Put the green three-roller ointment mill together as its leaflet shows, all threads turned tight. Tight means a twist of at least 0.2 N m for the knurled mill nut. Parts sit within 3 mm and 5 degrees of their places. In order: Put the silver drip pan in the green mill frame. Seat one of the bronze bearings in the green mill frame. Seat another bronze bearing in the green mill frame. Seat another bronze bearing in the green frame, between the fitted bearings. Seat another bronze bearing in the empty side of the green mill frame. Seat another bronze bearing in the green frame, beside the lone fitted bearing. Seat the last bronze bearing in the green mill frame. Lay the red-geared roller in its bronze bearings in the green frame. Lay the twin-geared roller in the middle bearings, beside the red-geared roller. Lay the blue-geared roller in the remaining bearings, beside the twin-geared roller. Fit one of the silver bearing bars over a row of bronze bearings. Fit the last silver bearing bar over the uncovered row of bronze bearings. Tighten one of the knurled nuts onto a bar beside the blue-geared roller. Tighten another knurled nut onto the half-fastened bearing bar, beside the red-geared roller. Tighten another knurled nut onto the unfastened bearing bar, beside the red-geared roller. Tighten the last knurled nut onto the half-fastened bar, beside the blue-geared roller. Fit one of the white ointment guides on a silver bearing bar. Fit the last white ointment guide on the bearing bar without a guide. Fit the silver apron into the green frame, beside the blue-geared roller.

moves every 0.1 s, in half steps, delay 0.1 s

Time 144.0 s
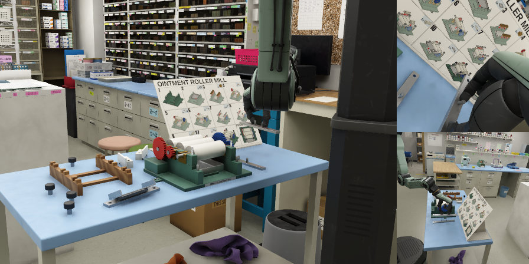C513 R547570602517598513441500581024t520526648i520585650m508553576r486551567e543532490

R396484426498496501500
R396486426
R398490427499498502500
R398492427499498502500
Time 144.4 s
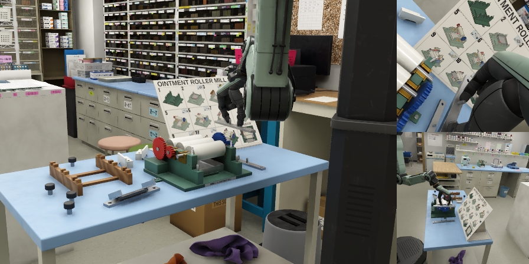C513 R524567585517598513440500580024t520526648i520585650m508553576r486551567e539534474

R399492427
R403494430499498502500
R409496436
R413498437499498502500
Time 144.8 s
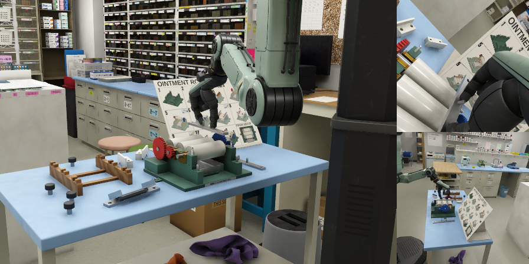C513 R503566569517598513439500579024t520526648i520585650m508553576r486551567e541534463

R415500440
R418504443499498502500
R432510451t501526494m500501499r500501500
R462522473
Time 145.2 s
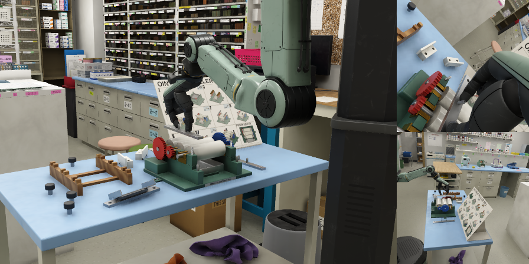C513 R486567557517598514439500579024t520526649i520585650m508554576r486551567e546533460

R488528492
R500516500
hold
hold
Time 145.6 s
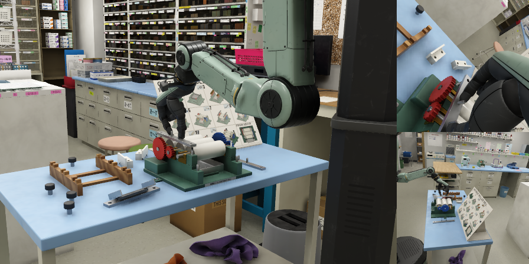C513 R484570556516598513438500579025t520526649i520585650m508554576r486552567e546533460

hold
R500500500498496501500
R501502502497492503500
R501504502498494501500
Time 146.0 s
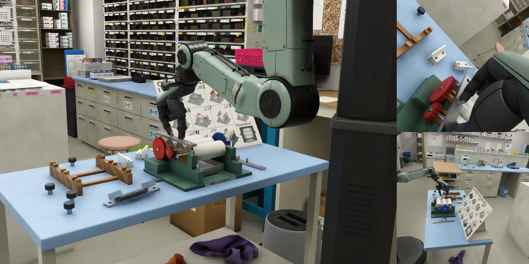C513 R484571556515598513436500577025t520526649i520585650m508554576r486552567e546533459

R502506501
R501508498
R501508498
R500504500
